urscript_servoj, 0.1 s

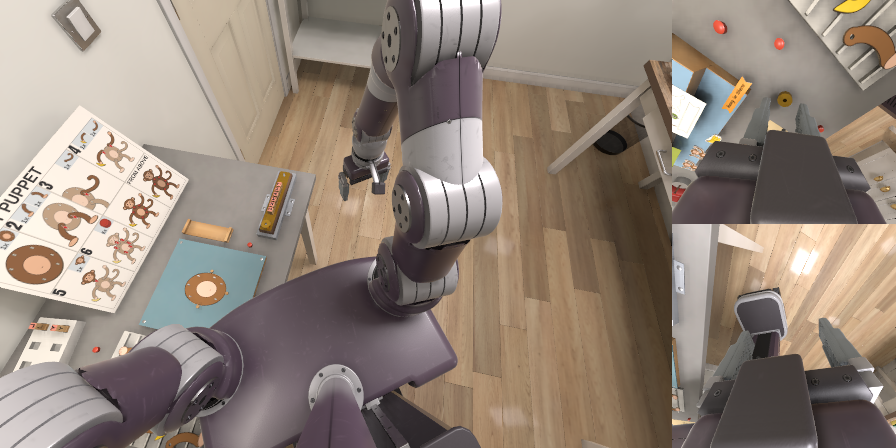R joints 12 11 26 123 0 20 -12, 331 -246 125, 0 0 -100, 0 -100 0, 94. L joints 125 17 44 104 1 16 -132, -115 439 52, 1 0 -100, -9 -100 0, 39. Torso joints 765. Base. Camera -5 -24 758, 38 -17 -91, -40 -92 0
servoj([0.2099, 0.1893, 0.4515, 2.1528, -0.0009, 0.3492, -0.2091]) # right
rq_move(0) # right
servoj([2.1853, 0.2884, 0.7723, 1.8136, 0.0204, 0.2719, -2.2981]) # left
rq_move(150) # left
set_torso([0.765])
set_base([0.000, 0.000, 0.0000])

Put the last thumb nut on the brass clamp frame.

servoj([2.1918, 0.3420, 0.8010, 1.7832, 0.0236, 0.2174, -2.3069]) # left
set_base([0.000, 0.000, 0.0002])
